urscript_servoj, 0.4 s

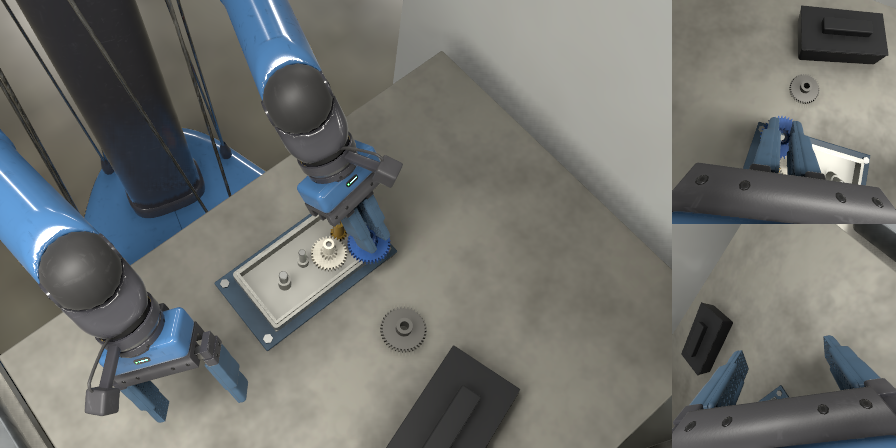R joints -22 5 101 0 -73 -139, 548 -27 123, 50 21 -84, -23 -91 -36, 94. L joints -5 -17 120 -15 -74 -152, 439 242 106, 49 21 -84, 39 -92 -1, 15. Torso joints 814. Base. Camera 762 52 981, -37 16 -91, 40 92 0
servoj([-0.3811, 0.0868, 1.7620, 0.0052, -1.2762, -2.4305]) # right
rq_move(0) # right
servoj([-0.0823, -0.2895, 2.0866, -0.2644, -1.2965, -2.6586]) # left
rq_move(215) # left
set_torso([0.814])
set_base([0.000, 0.000, 0.0000])

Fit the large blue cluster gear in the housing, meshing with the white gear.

servoj([-0.3807, 0.0876, 1.7607, 0.0059, -1.2759, -2.4307]) # right
servoj([-0.3320, -0.3520, 2.1200, -0.2978, -1.2953, -2.5643]) # left
rq_move(255) # left
set_base([0.000, 0.000, 0.0001])
